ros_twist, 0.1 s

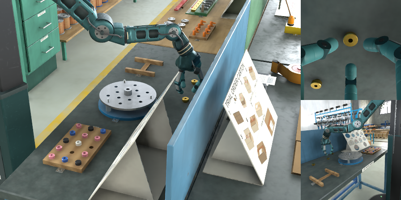R 477 -388 64, -1 1 -100, -45 89 1, 42, tips 0 -30 152, 25 15 152, -26 15 152. Base. Camera -846 -1303 940, 66 55 -50, 65 -76 1

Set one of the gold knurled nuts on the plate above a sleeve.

twist: {linear: {x: -0.001, y: 0.003, z: -0.003}, angular: {x: 0.00, y: 0.00, z: 0.00}}
gripper: {position: 0.043}
thumb: {thumb_x: 0.000, thumb_y: 0.000, thumb_z: 0.000}
index: {index_x: 0.000, index_y: 0.000, index_z: 0.000}
middle: {middle_x: 0.000, middle_y: 0.000, middle_z: 0.000}
cmd_vel: {linear: {x: 0.000, y: 0.000}, angular: {z: 0.00}}
